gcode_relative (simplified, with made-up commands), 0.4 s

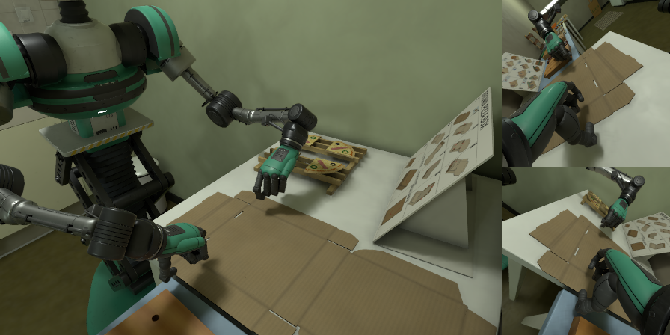R 547 -113 827, -2 10 -99, -7 99 11, 29, tips 16 16 107, 16 78 108, 6 43 75, -10 40 66, -21 39 59. L 528 177 829, 1 -11 -99, -6 99 -11, 30, tips 16 -16 107, 16 -78 108, 6 -44 75, -10 -40 66, -21 -39 60. Base. Camera 968 -350 1317, -60 62 -50, 74 67 -4

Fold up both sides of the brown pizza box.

T1 G91 G1 X1.6 Y-1.0 Z-26.1 A0.0 B0.0 C0.0 S29.4
T2 G91 G1 X0.7 Y0.9 Z-26.2 A0.0 B0.0 C0.0 S29.4
